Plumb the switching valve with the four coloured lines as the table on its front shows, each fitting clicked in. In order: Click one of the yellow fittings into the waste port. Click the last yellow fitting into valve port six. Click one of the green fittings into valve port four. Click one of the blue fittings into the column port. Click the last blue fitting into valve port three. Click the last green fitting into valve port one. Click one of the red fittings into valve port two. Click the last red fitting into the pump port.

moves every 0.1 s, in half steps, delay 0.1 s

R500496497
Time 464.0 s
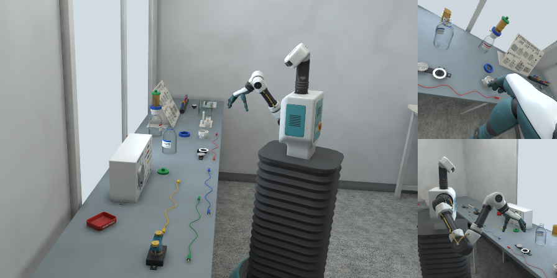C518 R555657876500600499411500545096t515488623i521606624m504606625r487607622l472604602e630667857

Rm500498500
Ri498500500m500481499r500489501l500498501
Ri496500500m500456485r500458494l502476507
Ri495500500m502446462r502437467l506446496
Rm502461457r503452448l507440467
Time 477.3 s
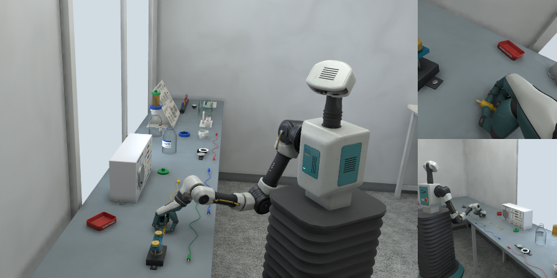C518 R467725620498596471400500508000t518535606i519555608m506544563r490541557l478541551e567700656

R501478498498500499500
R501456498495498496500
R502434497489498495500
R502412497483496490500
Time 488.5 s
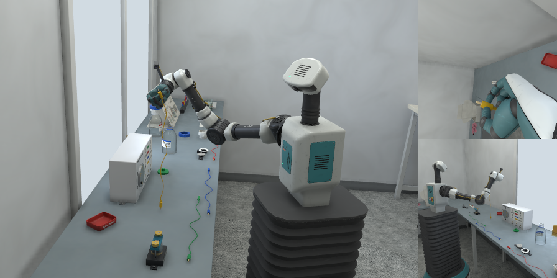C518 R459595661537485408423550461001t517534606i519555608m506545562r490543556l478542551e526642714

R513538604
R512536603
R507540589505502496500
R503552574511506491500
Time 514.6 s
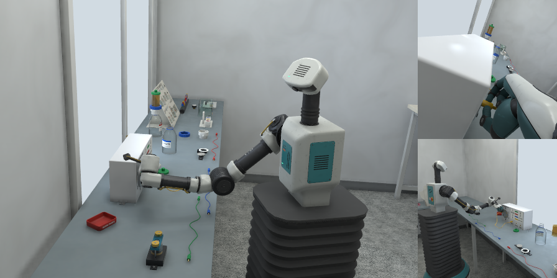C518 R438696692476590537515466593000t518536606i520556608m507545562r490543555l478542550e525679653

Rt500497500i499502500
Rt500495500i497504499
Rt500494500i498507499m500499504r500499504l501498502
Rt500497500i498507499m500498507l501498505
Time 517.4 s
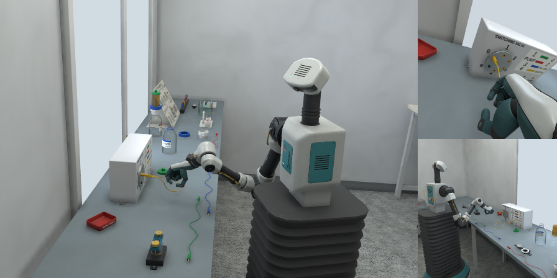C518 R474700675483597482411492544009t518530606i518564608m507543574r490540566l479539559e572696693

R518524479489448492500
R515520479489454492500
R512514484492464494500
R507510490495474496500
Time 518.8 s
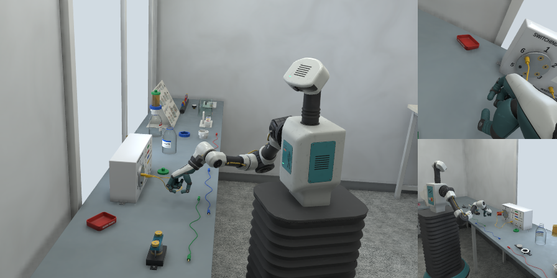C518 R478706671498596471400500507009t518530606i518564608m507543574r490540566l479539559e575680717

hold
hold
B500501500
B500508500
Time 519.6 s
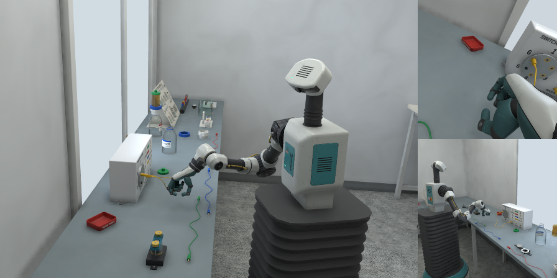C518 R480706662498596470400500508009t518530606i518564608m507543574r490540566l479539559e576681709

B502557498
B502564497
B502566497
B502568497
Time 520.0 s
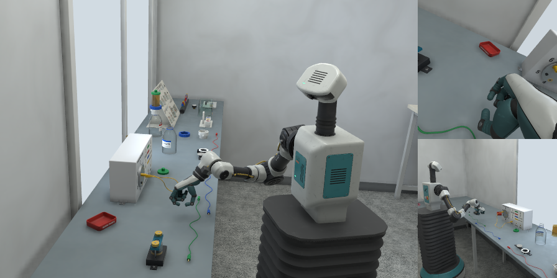C518 R486706635498596471400500508009t518530606i518564608m507543574r490540566l479539559e583681679

B502567498
B501564498
B501562498
B501554498
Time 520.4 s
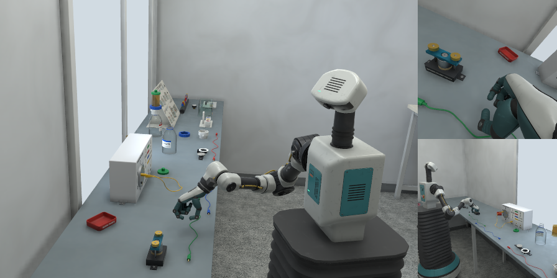C518 R491706608498596471400500509009t518530606i518564608m507543574r490540566l479539559e588680652

R500498500 B502546498
B501537499
B501527499
B500516499
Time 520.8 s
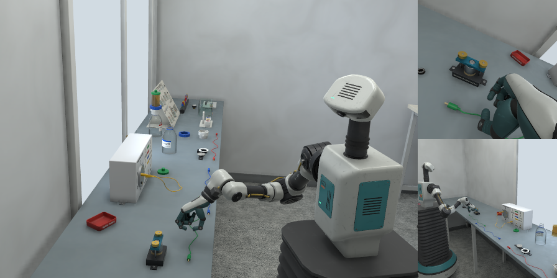C518 R494706592498596471400500510009t518530606i518564608m507543574r490540566l479539559e592680636

hold
hold
hold
hold
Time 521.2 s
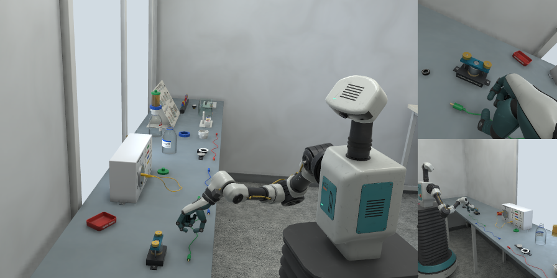C518 R494706592497596471400500510009t518530606i518564608m507543574r490540566l479539559e592680635

hold
hold
hold
hold
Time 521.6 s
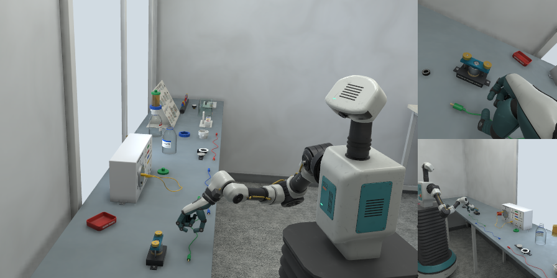C518 R494706591497596471400500510009t518530606i518564608m507543574r490540566l479539559e592681635

hold
R499506487t500496500i500503500
R499518474500498500500
R499538457
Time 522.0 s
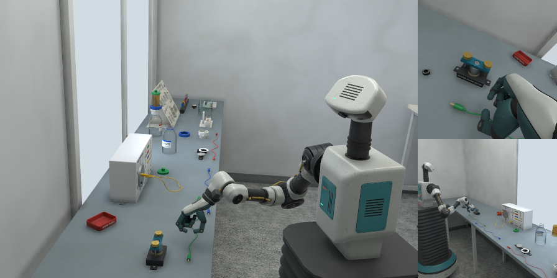C518 R494707590497596471400500510012t518528606i518566608m507543574r490540566l479539559e592682633

R496550448502496501500
R497560443
R498558449500496500500
R500548466
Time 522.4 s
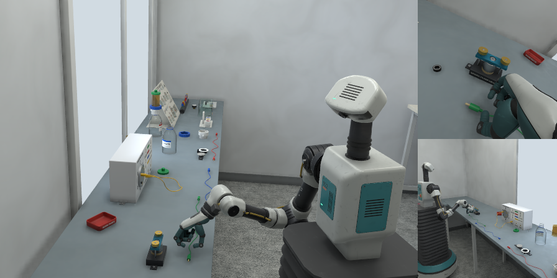C518 R494717580498596471400500507014t518526606i518567608m507543574r490540566l479539559e593697611

R500534483
R500522493
R501514498
hold
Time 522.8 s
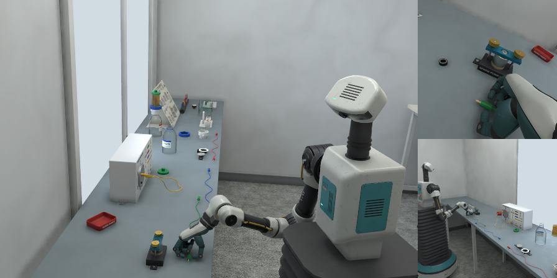C518 R494725577499595470400500506014t518526606i518567608m507543574r490540566l479539559e595701601

hold
Rt499500500
hold
Ri499501500
Rt500505500i500495500
R502498497
Ri501495500
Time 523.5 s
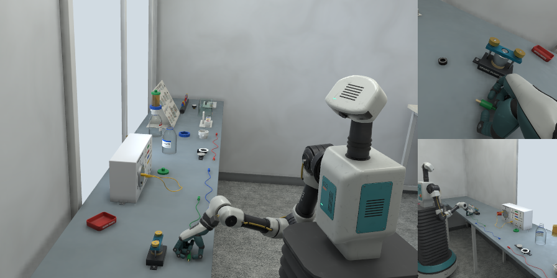C518 R494725577499596470400500506009t518529606i518564608m507543574r490540566l479539559e595701601

R501498496i501495500
Rt500501500i501495500
Rt500502500i500495500
Rt500503500i500495500
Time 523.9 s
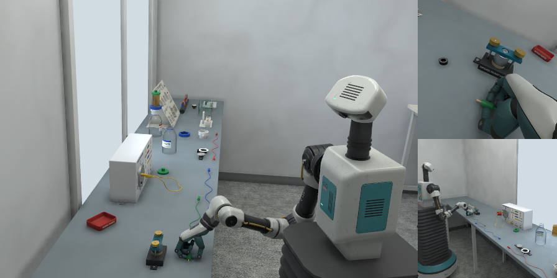C518 R494725577498596470400500506004t518532606i519559608m507543574r490540566l479539559e596701600

Ri499500500
Rt501510495i502490494m500500499r500500499l500500499
Rt503521487i505480485m500500497r500500497l500500497
Rt504528480i506474478l501500497
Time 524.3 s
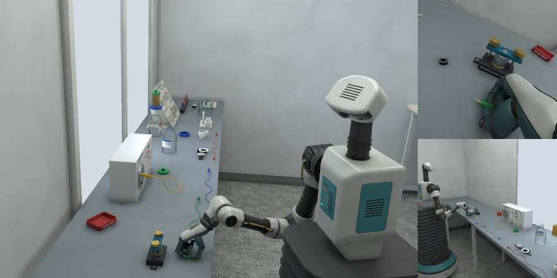C518 R494725577498596470400500506000t518535605i519556607m507543572r490540564l479539558e596701600

Rt504526482i506477481m500500497r500500497
Rt503524485i505478484m500500497r500500497l501501498
Rt502519488i504481487m500500497l500500498
Rt502515491i504484490m500500497r500500497l500500498
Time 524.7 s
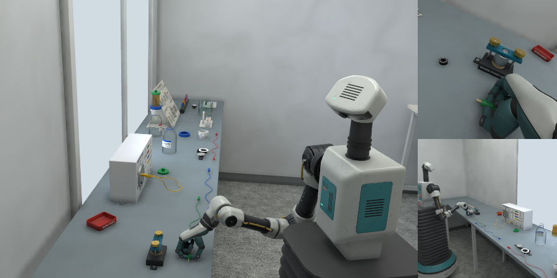C518 R494725577498596470400500506000t518536606i519556607m507543569r490540561l479540555e596701600

R501492498t502513493i503486492m500500497l500500498
R501486498m500500497r500501497l500501498
R498466496498500499500
R492446494492500497500m500501498l500501498
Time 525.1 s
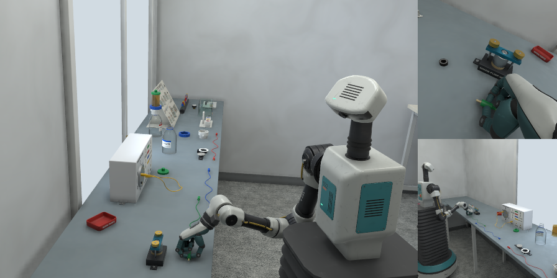C518 R494722577499595470400501506000t518535606i519556608m507543565r490541558l479540553e595701601

R484424491486500492500r499501499
R477408488478498489500
R469394485473498486500m500501499r500501499l500501499
R465390484470498483500t502516491i504484490r500501499
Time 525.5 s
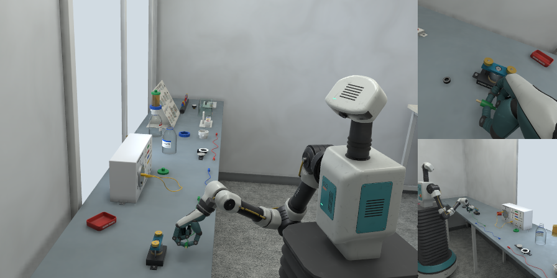C518 R490705574505591458400508505000t518535606i519556608m507544563r490542557l478541551e582695611

R463386483469498482500t502518489i504482488
R464386481466498482500t502516491i504484490m500500499r500501499
R464386481466500482500t502519488i504482487
R464390481467500484500t503522486i505479484
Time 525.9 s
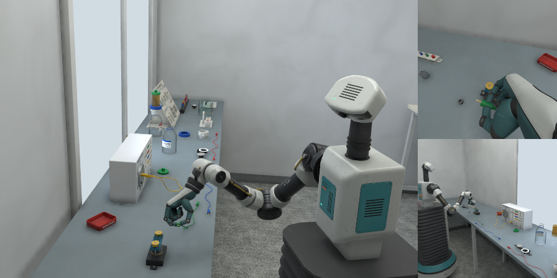C518 R483686571515580441402520502000t518535606i519556608m507545562r490543556l478542550e569686618

R464388481467498484500t503523485i505478483
R465388480466498482500t503521486i505479484
R468388476467498484500t503523485i505478483
R468392472469500485500t502519488i504481486m500501499r499501499
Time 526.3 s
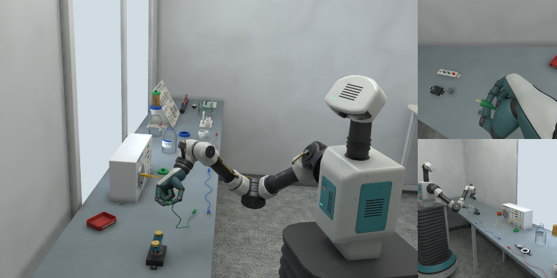C518 R476663567524562425405531495000t518535606i519556608m507545562r490543555l478542550e554676620

R470396460469500485500t501515491i503485490
R471404449471500486500t501513492i503486491
R473408436472498487500m500500501
R474414427477500488500t502514492r500500501
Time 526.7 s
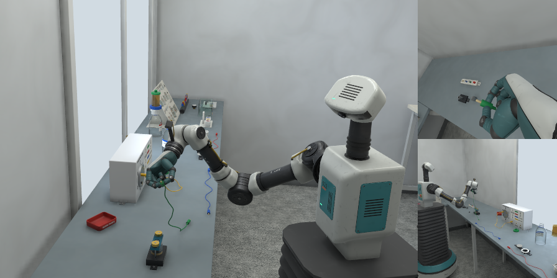C518 R469641556531540414409540486001t518535606i519556608m507546561r489544555l478542550e538667609

R476414421477500488500
R477416419477500488500
R477416419475500490500t502516491i504484490
R477416419475500490500t501515492i503485490
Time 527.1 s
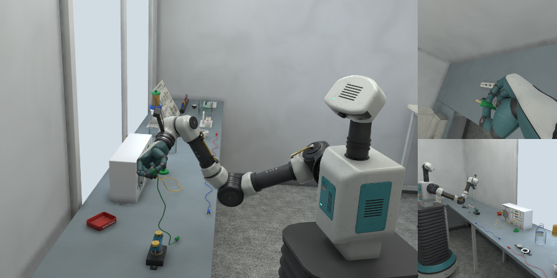C518 R465626543534525409413545480001t518535606i519556608m507546562r490543556l478542550e530662597

R476416421477500488500t502516491i504484489
R477416419475500487500t502514492i503486491
R477414419475500487500
R479416420477500488500t502517490i504483488
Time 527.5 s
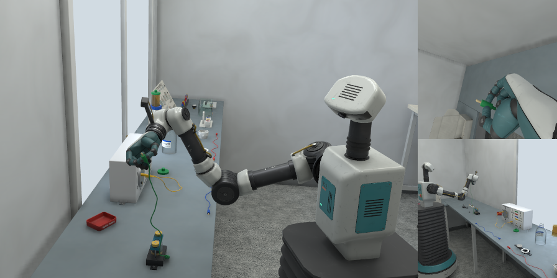C518 R460609526536507407417548471001t518535606i519556608m507546562r490543556l478542550e523653582

R479418423478500489500t502516491i504484490r500500499
R482426430478500489500
R486442445483500493500t502519489i504482487
R491458461489502495500t503521487i505480485
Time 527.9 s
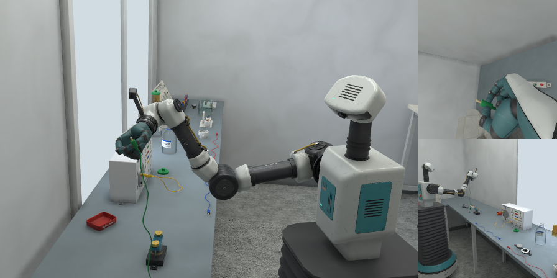C518 R456594512537490408421550463001t518535606i519556608m507546562r490543555l478542550e520642570

R497476478494502498500t502516491i504484489m500500499
Rt502513493i503486491
R502496497
Rm500499501
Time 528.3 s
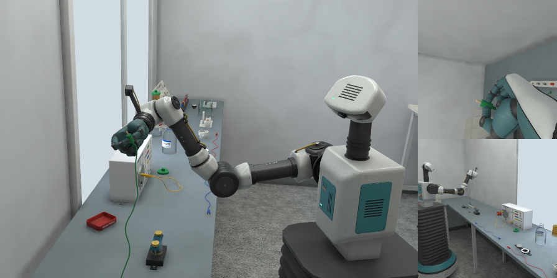C518 R454590508536486408422550462001t518535606i519556608m507546561r490543555l478542550e519639566

hold
hold
hold
R506496499
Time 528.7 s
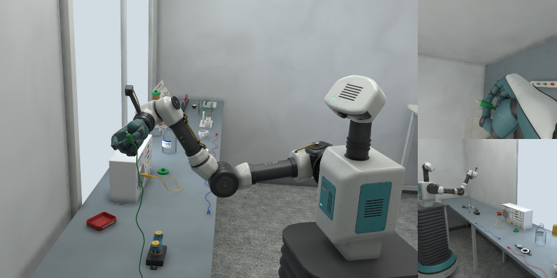C518 R454590508536486408422550462000t518535606i519556608m507545562r490543555l478542550e519639566

R508496499
hold
hold
hold
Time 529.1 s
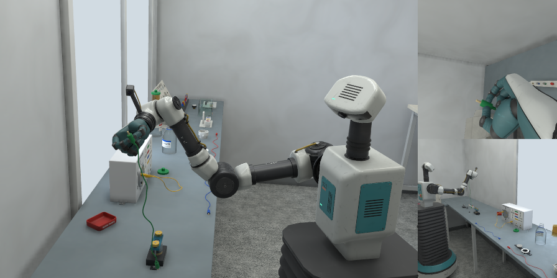C518 R455589508536486408422550462000t518535606i519556608m507545562r490543555l478542550e519639566

hold
hold
hold
hold
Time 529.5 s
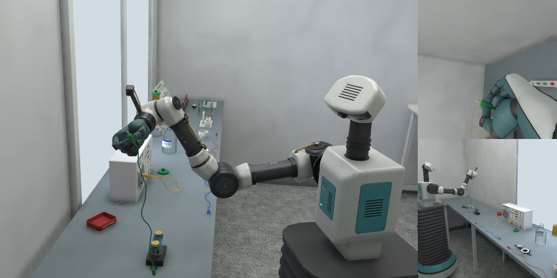C518 R455589508536486408422550462000t518535606i519556608m507545562r490543555l478542550e519639566

hold
hold
B500499500
B500495500
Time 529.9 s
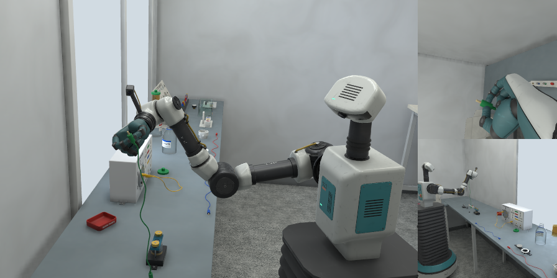C518 R455589508536486408422550462000t518535606i519556608m507545562r490543555l478542550e519639566

B500489500
B499481500
B499473500
B499466500
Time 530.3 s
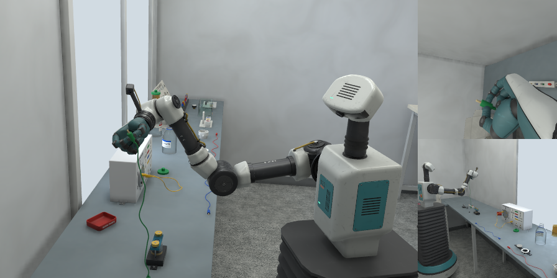C518 R454590513536486408422550462000t518535606i519556608m507545562r490543555l478542550e519639571

B499461500
B499456500
B499451499
B498447499
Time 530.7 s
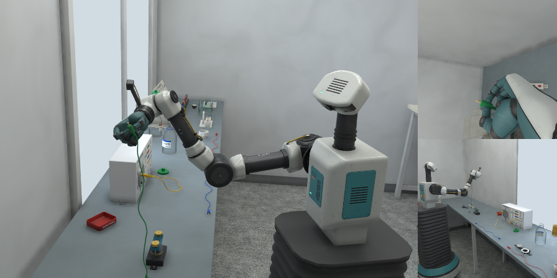C518 R451589531536486408422550462000t518535606i519556608m507545562r490543555l478542550e516639587

B498445500
B499443500
B499441500
B498442500
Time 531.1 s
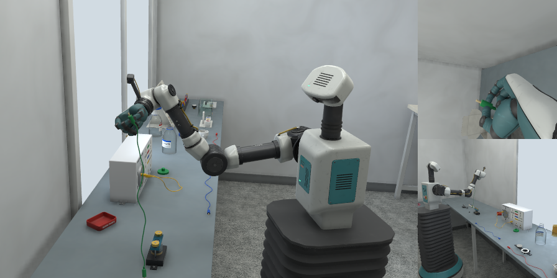C518 R447589558536486408422550462000t518535606i519556608m507545562r490543555l478542550e511639616

B498444500
B498446499
B499448499
B499452500
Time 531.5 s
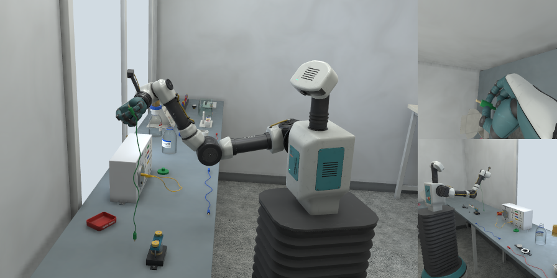C518 R443589581535486408422550462000t518535606i519556608m507545562r490543555l478542550e508639639

B499456500
B499462500
B499468500
B499476500
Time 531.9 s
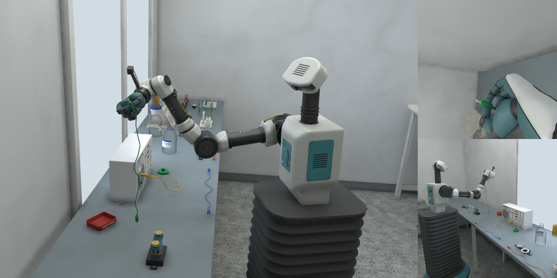C518 R440589596535486408422550462000t518535606i519556608m507545562r490543555l478542550e505639652

B499483500
B500490500
hold
hold
